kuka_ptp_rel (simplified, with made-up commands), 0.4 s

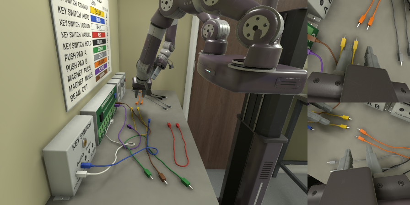R joints 53 42 16 116 -98 -36 13, 359 -368 170, 46 35 -81, 58 -82 -3, 31. L joints -40 57 23 77 -71 -21 39, 423 -211 103, 14 -56 -82, -97 -24 1, 30. Torso joints 882. Base. Camera 362 722 419, -2 -93 -36, -100 1 4

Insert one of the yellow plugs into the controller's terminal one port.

R: PTP_REL {A1 -0.02, A2 -0.17, A3 0.12, A4 0.17, A5 0.25, A6 0.03, A7 -0.29}
L: PTP_REL {A1 -0.30, A2 13.00, A3 -5.54, A4 -8.70, A5 -5.33, A6 0.03, A7 4.54}
